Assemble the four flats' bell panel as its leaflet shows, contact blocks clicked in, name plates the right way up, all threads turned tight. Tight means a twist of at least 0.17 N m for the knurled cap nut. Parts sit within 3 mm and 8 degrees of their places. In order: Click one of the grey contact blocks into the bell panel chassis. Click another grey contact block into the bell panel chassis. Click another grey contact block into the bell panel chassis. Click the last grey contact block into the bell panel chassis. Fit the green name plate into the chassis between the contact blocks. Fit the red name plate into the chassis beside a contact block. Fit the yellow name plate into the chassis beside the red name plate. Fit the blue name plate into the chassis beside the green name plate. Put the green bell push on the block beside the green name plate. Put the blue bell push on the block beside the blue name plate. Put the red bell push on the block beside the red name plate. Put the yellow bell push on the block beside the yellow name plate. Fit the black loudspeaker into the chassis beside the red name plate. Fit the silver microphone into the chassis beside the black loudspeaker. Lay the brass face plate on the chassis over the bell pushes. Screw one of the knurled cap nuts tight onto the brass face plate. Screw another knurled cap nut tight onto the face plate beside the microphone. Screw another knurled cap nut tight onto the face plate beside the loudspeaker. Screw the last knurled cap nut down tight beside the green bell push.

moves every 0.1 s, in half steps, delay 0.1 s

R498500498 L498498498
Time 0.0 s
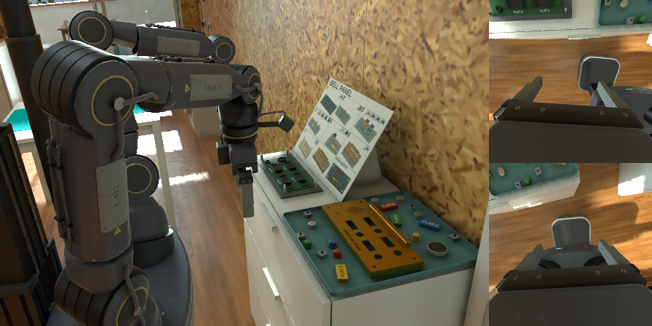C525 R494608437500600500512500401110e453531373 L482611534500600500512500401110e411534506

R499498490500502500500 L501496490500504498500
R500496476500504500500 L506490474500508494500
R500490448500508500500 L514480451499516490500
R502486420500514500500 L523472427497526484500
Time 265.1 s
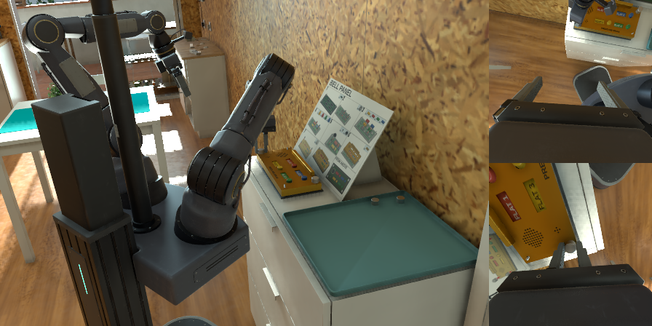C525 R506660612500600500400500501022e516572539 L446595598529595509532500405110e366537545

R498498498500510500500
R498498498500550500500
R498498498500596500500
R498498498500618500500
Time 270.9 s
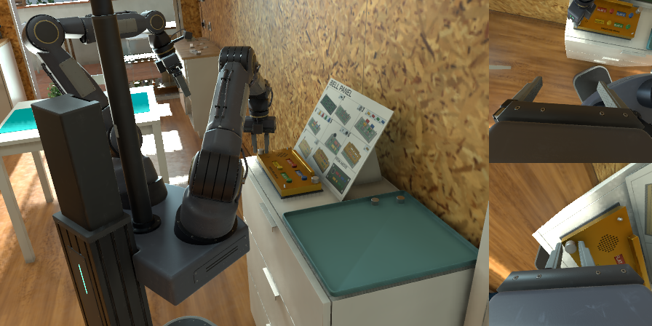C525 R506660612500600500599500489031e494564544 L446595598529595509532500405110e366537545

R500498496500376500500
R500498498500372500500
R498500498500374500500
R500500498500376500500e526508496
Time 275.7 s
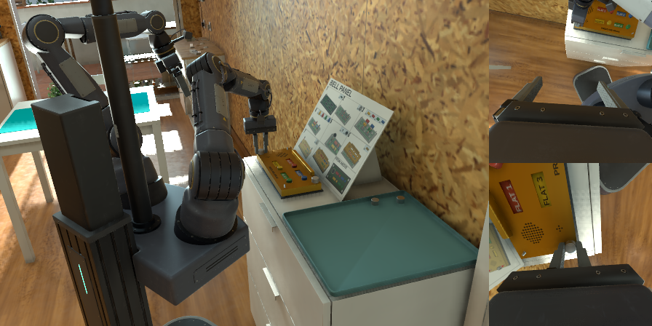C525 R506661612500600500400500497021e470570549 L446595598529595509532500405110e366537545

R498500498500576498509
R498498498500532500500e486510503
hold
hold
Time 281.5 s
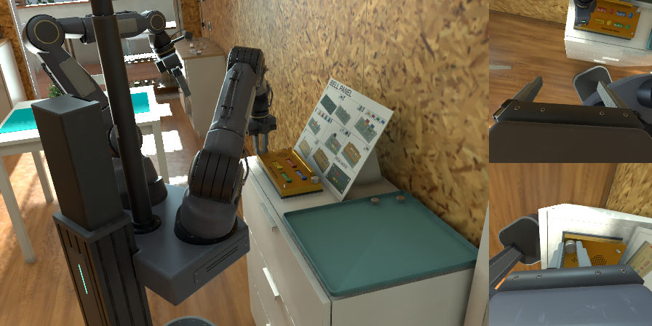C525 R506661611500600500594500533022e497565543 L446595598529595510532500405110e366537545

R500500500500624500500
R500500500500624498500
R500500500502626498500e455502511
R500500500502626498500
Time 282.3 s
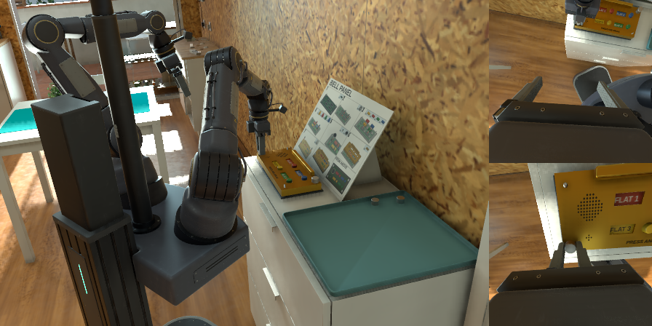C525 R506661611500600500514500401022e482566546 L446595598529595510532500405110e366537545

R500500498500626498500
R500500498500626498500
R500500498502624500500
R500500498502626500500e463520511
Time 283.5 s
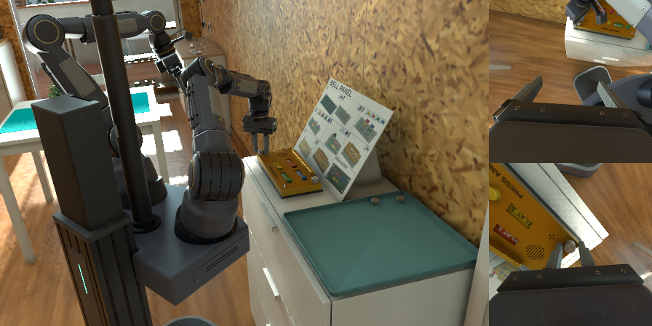C525 R506661612500600500409500542031e466573551 L446595598529595509532500405110e366537545

hold
R502498496500450500500
R502498496500402500500
R500498498500378500500
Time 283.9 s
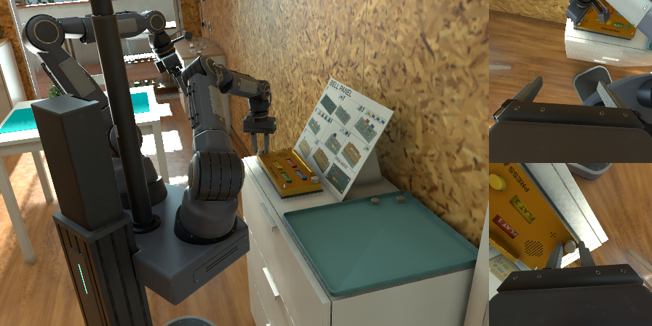C525 R506661612500600500402500520031e467573550 L446595598529595509532500405110e366537545

R498498498500374500500
R500498498500374500500
R500498498500376500500e529486492
R500498498500376502500
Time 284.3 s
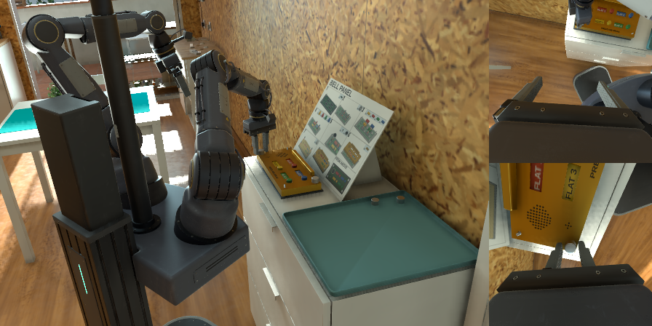C525 R506661612501600500422500437031e473569548 L446595598529595509532500405110e366537545

R500498498500374502500
R502498498500374500500
R500498496500374500500
R498498496500376500500e531492492
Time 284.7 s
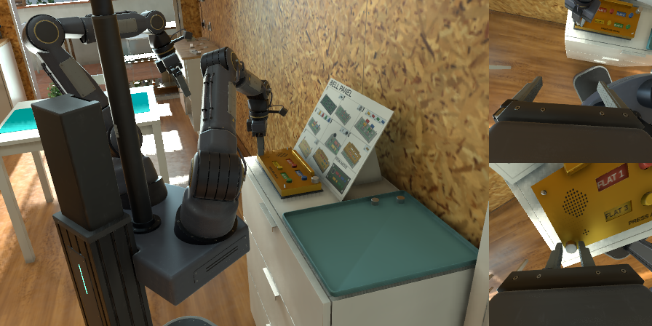C525 R506661612501600500501500400031e481566547 L446595598529595509532500405110e366537545

R500498498500374502500
R500498498500376500500
R502500498500374500500
R500500498500374500500
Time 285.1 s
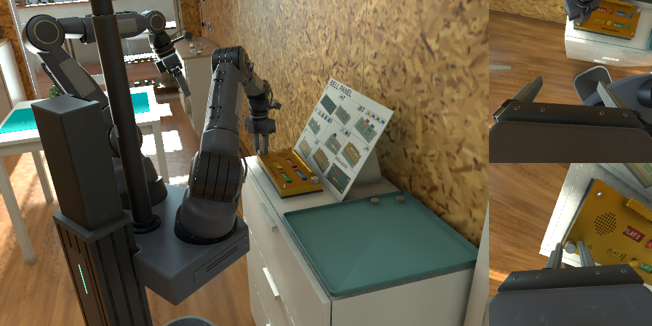C525 R506661612500600500578500437031e488565545 L446595598529595509532500405110e366537545

R500498498500372500500
R500498496500376500500
R500498496500376500500
R500498498500374500500e530506496
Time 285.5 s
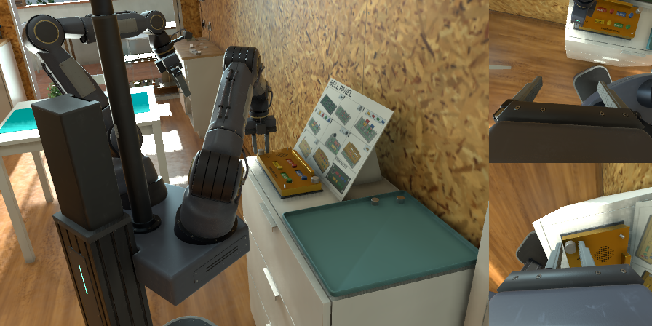C525 R506661612500600500598500522031e495564543 L446595598529595509532500405110e366537545

R500498498500374500500
R498498498500374500500
R500498496500376500500
R500500498500376500500
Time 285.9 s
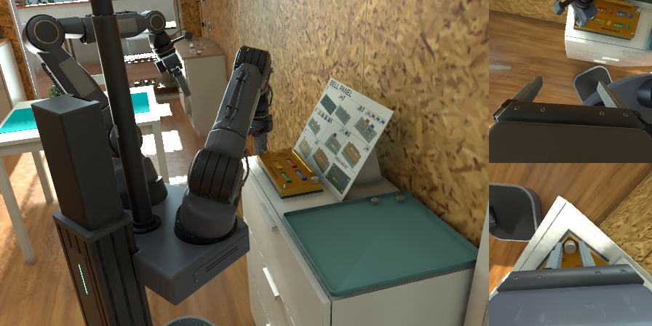C525 R506660612500600500544500590031e502566542 L446595598529595509532500405110e366537545

R500500498500376500500
R500500498500374500500
R500498498500374500500
R500498496500372500500
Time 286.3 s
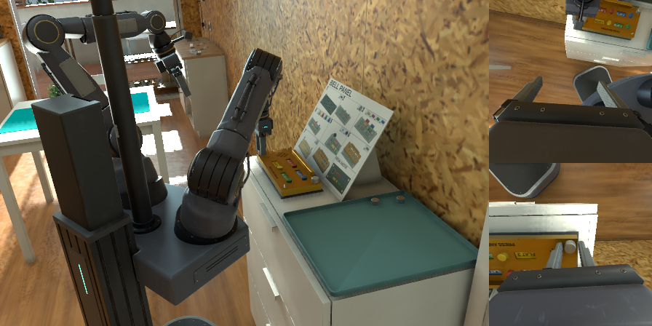C525 R506661612500600500458500591031e509568541 L446595598529595509532500405110e366537545

R500498498500374500500
R500498498500374500500
R498498498500382500469
R500500498500426500500
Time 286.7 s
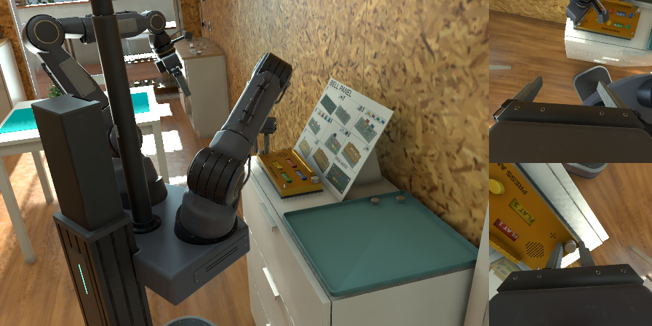C525 R506660612500600500403500525031e515572540 L446595598529595509532500405110e366537545

R500500498500470500500
R500500498
hold
R500498498500500500500
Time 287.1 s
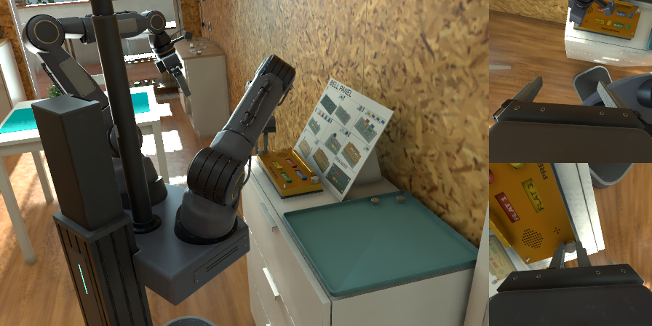C525 R506661612500600500400500502021e517573540 L446595598529595510532500405110e366537545

R500498498500508500500
R500498498500546500500
R500500498500590500500
R500500498500612500500
R500500498500618500500e468482506
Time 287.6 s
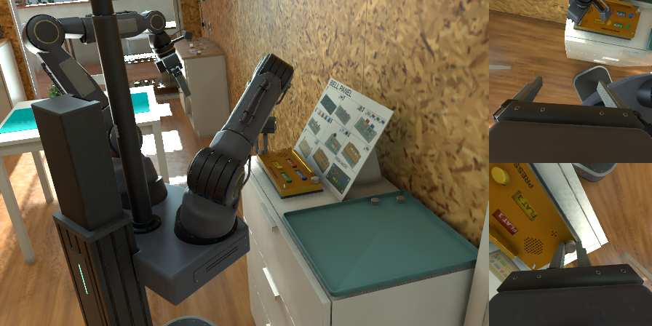C525 R506661612500600500406500533021e515572540 L446595598529595510532500405110e366537545

R498500498500620498500
R498500498500618498500
R498500498500618498500
R498500498500616500500
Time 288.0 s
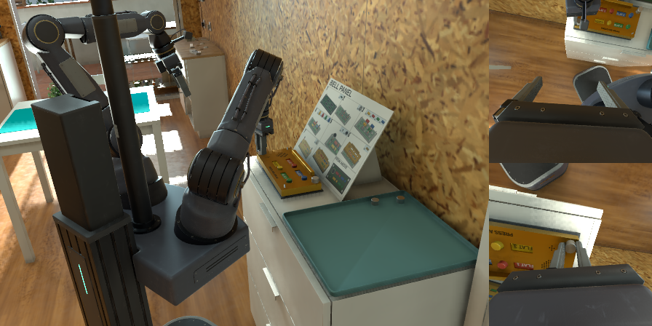C525 R506661612500600500462500593021e509568541 L446595598529595510532500405110e366537545

R498500498500618500500
R498500498500618500500
R498500500500618500500
R498500500500620500500
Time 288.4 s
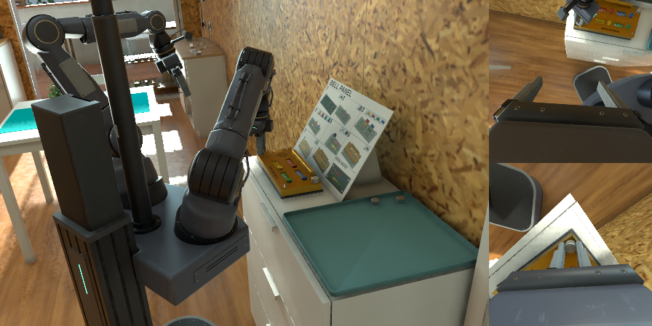C525 R506661611500600500543500590021e503566542 L446595598529595510532500405110e366537545

R498500500500620500500
R500500500500620498500
R500500500500618498500
R500500500502618500500
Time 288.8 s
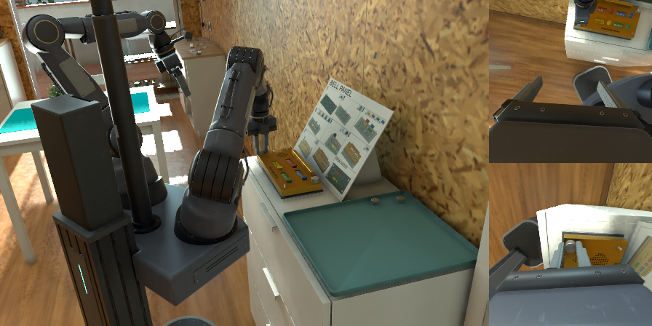C525 R506661611500600499596500527021e497565543 L446595598529595510532500405110e366537545

R500500500502618498500
R500500500502620498500
R500500500500620500500e459504511
R500500500500616500500
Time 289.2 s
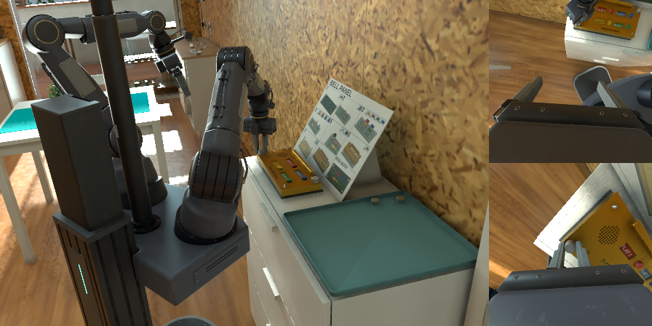C525 R506661611500600500584500446021e490564544 L446595598529595510532500405110e366537545

R500500500500616498500
R502500500500618498500
R502500500500620498500
R502500500500618498500
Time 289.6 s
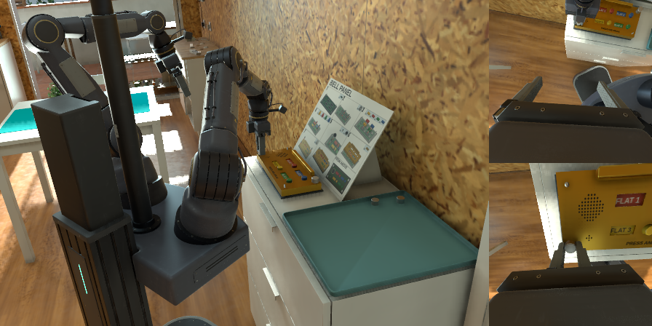C525 R506661611500600500516500401021e482566546 L446595598529595510532500405110e366537545

R502500498500618498500
R502500498500620500500
R502500498502618500500
R500500498502612498500
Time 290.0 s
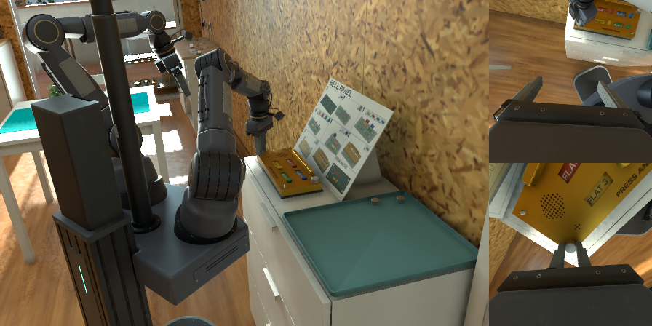C525 R506661612500600499438499422022e476568548 L446595598529595509532500405110e366537545

R500500498500572498500
R500500498500532500500e486510505
hold
hold
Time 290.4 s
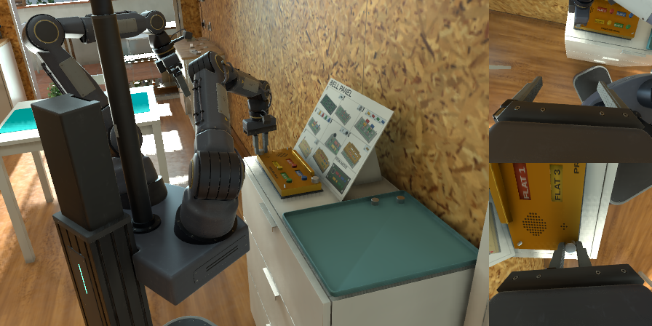C525 R506661612500600500407500464022e472570549 L446595598529595509532500405110e366537545

R500500496500544500500
R500500496500588500500
R500500498500610500500
R500500498500604500500
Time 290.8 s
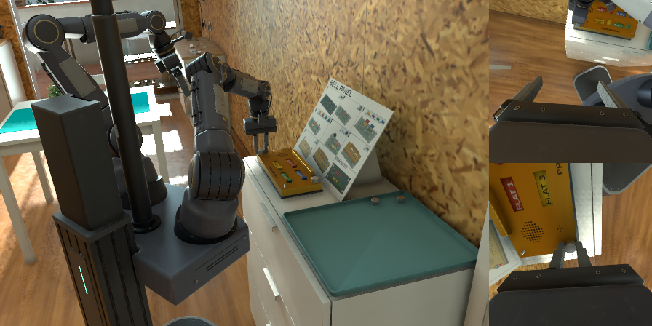C525 R506661612500600500400500492022e469571550 L446595598529595509532500405110e366537545

R500500498500568500500
hold
hold
hold
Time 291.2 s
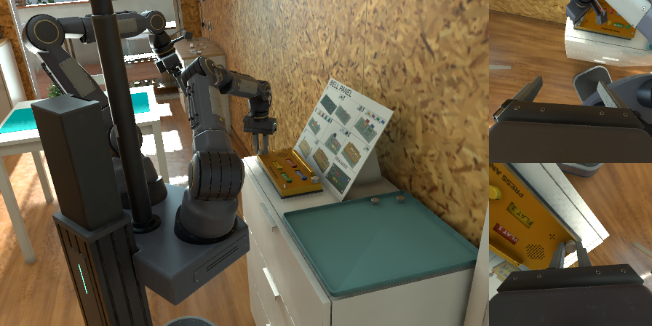C525 R506661612500600500409500541022e467573551 L446595598529595509532500405110e366537545

R500500498500502500510
R500498498500502500509
hold
hold
hold
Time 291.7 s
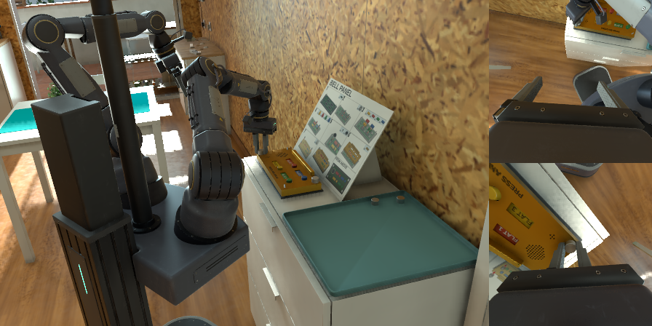C525 R506661612500600500409500541022e467573551 L446595598529595509532500405110e366537545

hold
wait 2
R500482496500496498500
R503466488500486498500
R517458463500462496500
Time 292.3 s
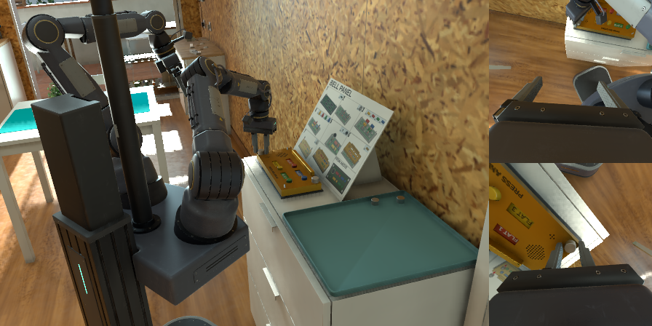C525 R506659612501600500408501540031e466571549 L446595598529595509532500405110e366537545

R533464432498438494505
R540472415499424492500
R543482409499420492500
R543488405499416490500e518436443
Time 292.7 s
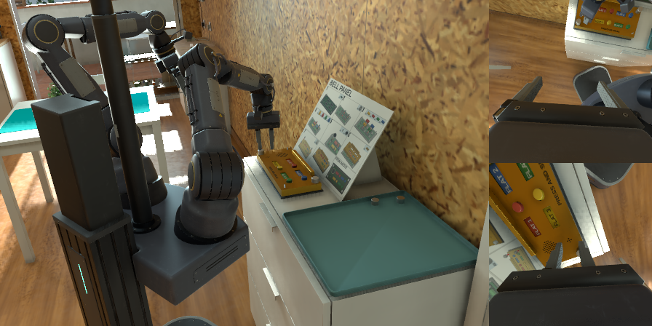C525 R511653601504600500400504505031e467561543 L446595598529595509532500405110e366537545

R543492405499418490500e526440442
R545494405499416490500e539442437
R545496407499418492500
R545498407499418492500
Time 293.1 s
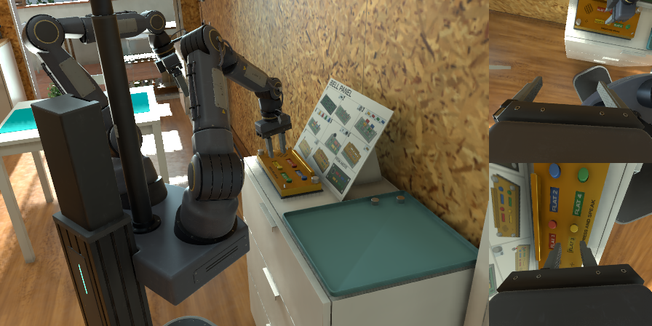C525 R520651582510599504415511449036e473548530 L446595598529595509532500405110e366537545

R543498409499420492500
R545498409499418490500
R547498409499418490500
R549498409499418490500
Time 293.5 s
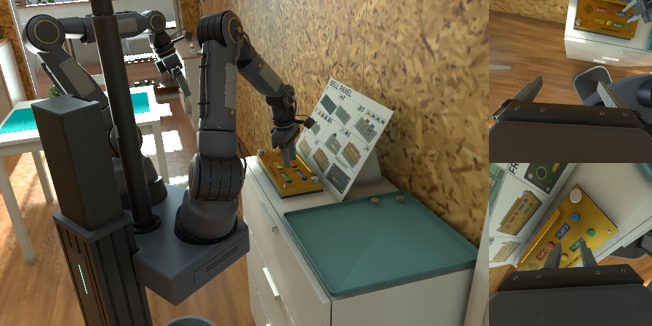C525 R530651563512599510458515410036e486539515 L446595598529595509532500405110e366537545

R550498411499420492500
R550500415497420492500
R554500416497418490500
R556498418499418490500
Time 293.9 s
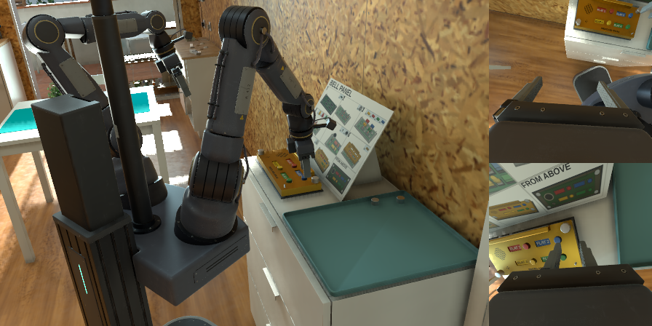C525 R540651546510598516515515402036e501535496 L446595598529595509532500405110e366537545

R562498422499418490500
R569498427499418492500
R575500437499420492500
R586498454499418490500
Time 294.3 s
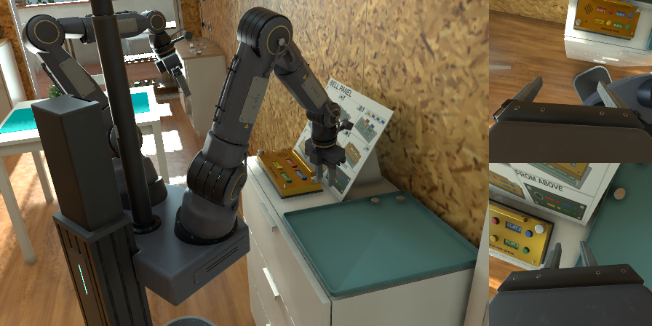C525 R553651530506598521567511427036e511536481 L446595598529595510532500405110e366537545

R592500473499416490500
R595502493499418490500
R594508503499420490500
R584514508499428492500
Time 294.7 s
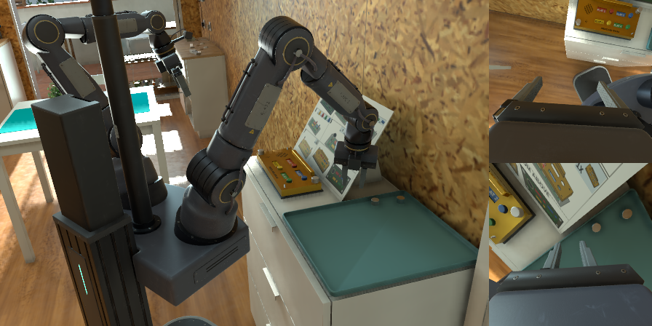C525 R571651524500598522597506476036e522542479 L446595598529595510532500405110e366537545

R572522505501436492500
R542524503500456494500
R518522501500474496500
R502512500500488498500
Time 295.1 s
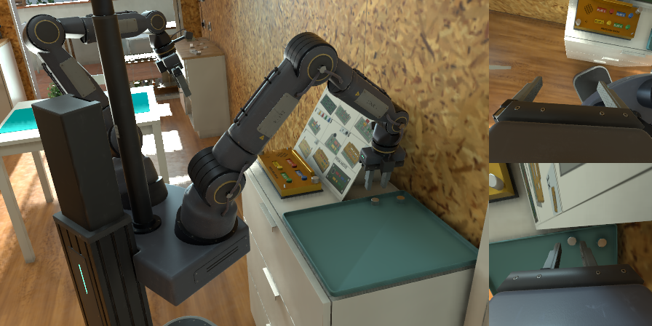C525 R586655525495598520598501519036e533551483 L446595598529595510532500405110e366537545

R498504500500496498500
hold
hold
hold
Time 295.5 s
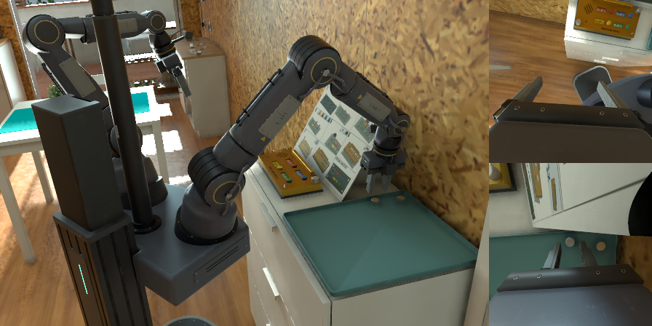C525 R586657525495598520597500525036e535552483 L446595598529595510532500405110e366537545

hold
R498498500
R498498502
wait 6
R498510498
R498524498
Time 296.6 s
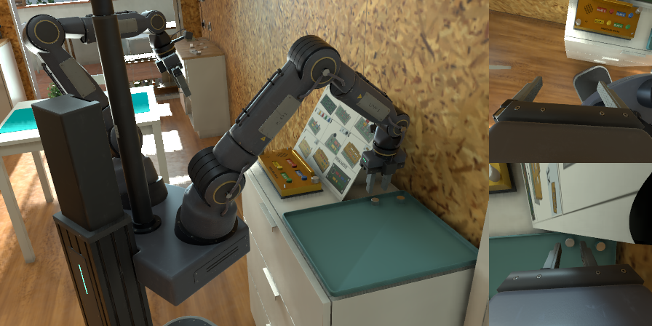C525 R586657525495598520597500525036e535552483 L446595598529595510532500405110e366537545

R498538498
R498544498
R498536498
R498524498
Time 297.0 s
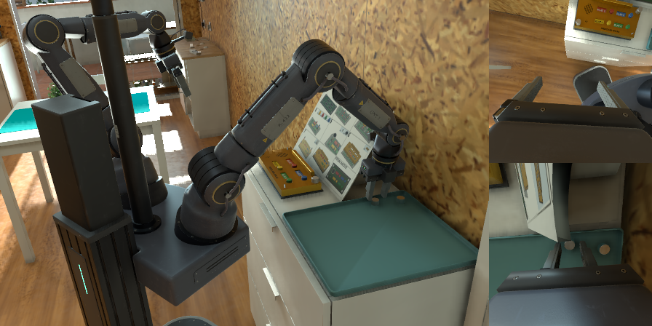C525 R586664525495598520597500525036e538555484 L446595598529595510532500405110e366537545

hold
hold
R498498500
R498498500500500500464
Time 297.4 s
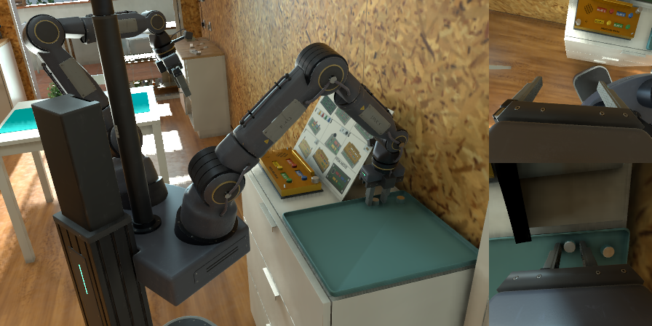C525 R586667525495598520597500525036e539557485 L446595598529595510532500405110e366537545

hold
hold
hold
hold
hold
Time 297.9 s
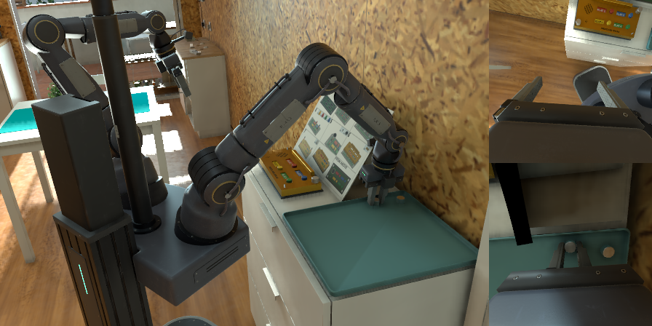C525 R586667525495598520597500525022e539557485 L446595598529595510532500405110e366537545

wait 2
R498482498
R496462498
R482430499e463460491
R464412497
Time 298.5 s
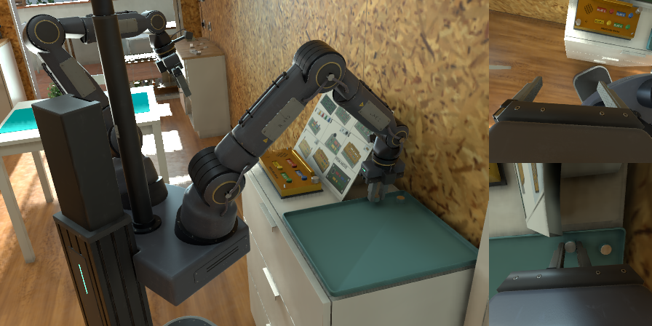C525 R586663525495598520597500525022e537555484 L446595598529595510532500405110e366537545

R434418495
R408446495
R393472512
R393488534
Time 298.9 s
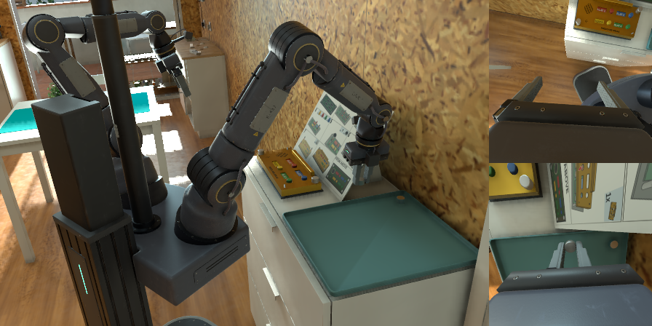C525 R572649524495598520597500524022e525544479 L446595597529595510532500405110e366537545

R407498563500496500500
R424500587500490500500
R439500602500480502500
R448498607500472502500
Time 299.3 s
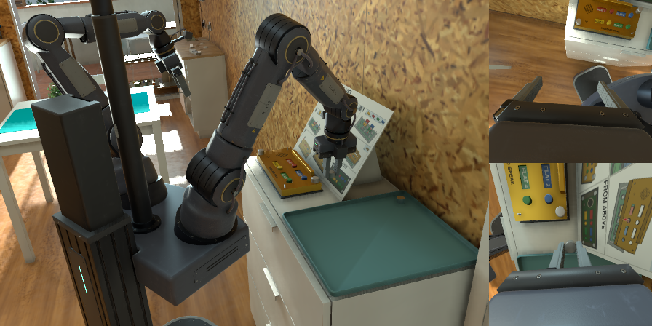C525 R554648538495598520596500529022e518540480 L446595598529595510532500405110e366537545

R454498609500466500500
R458498611502466500500
R462498614502466500500
R466498610502468500500
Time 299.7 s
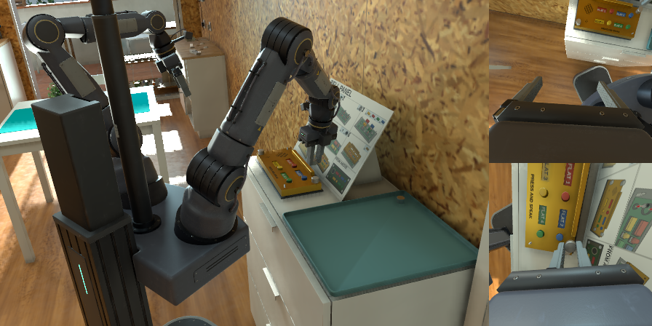C525 R545648561489598517587500550022e522544493 L446595598529595510532500405110e366537545

R468498612502468500500
R470498612500468500500
R470500614500466500500
R470500614502466498500
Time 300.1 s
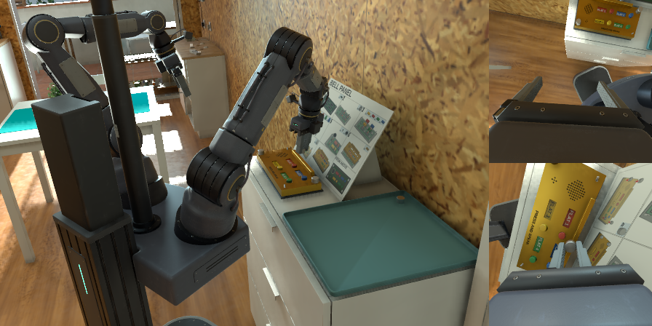C525 R539648584485598514573501569022e524551509 L446595598529595510532500405110e366537545

R468500610502468498500
R468500608502468500500
R473500596502472500500
R480502581502478500500
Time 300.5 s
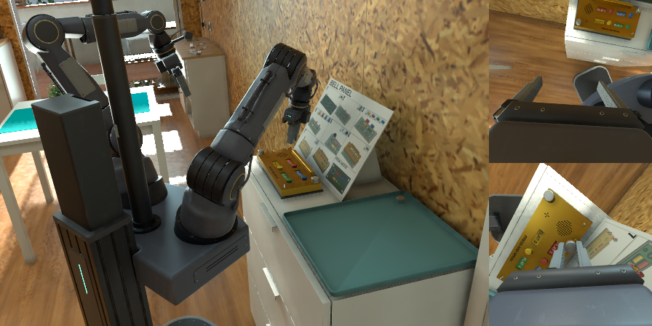C525 R532648607482598511555501584022e523563527 L446595598529595510532500405110e366537545

R486504553502486500500
R492506527500492500500
R497502510
hold
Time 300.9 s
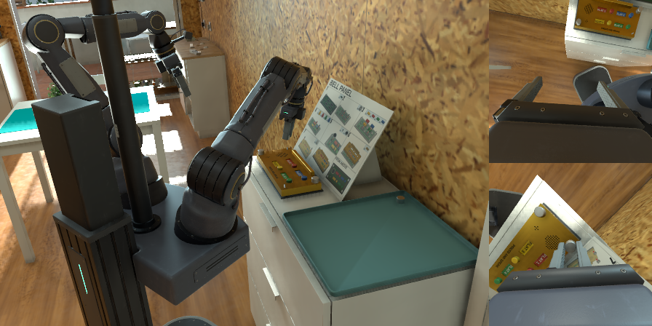C525 R530650617481598509547501588022e520574538 L446595598529595510532500405110e366537545

R500498498
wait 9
R500510496
R502524496502498500500
R502536496
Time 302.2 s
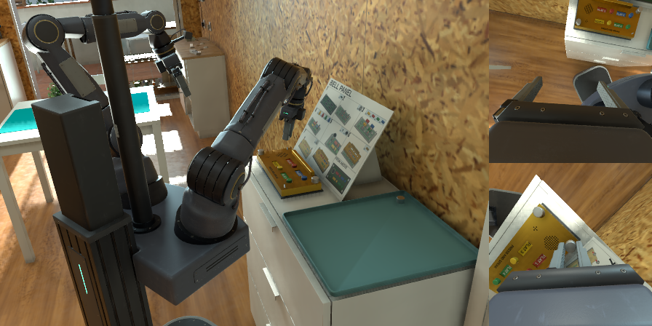C525 R530651617481598509547500588022e520575538 L446595598529595510532500405110e366537545

R502536496
R502526496
R500516496
R500508498
